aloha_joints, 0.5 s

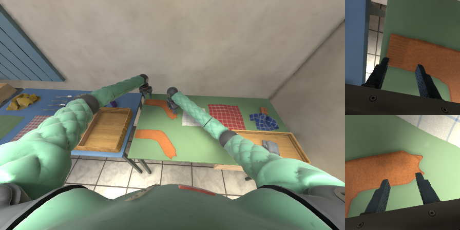R joints 38 12 -49 79 35 -97 104, 802 2 871, 0 0 -100, -87 -50 0, 49. L joints 63 25 -80 52 71 -73 24, 972 248 871, 0 0 -100, -6 -100 0, 51. Torso joints 916. Base. Head 0 52. Camera 143 3 1667, 61 0 -79, 0 -100 0
[1.094, 0.436, -1.388, 0.915, 1.235, -1.281, 0.424, 0.46, 0.658, 0.215, -0.860, 1.381, 0.612, -1.685, 1.814, 0.45, 0.916, 0.000, 0.000, 0.000, 0.000, 0.907]

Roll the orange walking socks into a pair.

[1.058, 0.378, -1.380, 0.794, 1.227, -1.228, 0.354, 0.42, 0.638, 0.206, -0.881, 1.310, 0.592, -1.605, 1.809, 0.43, 0.916, 0.000, 0.000, 0.000, 0.000, 0.907]
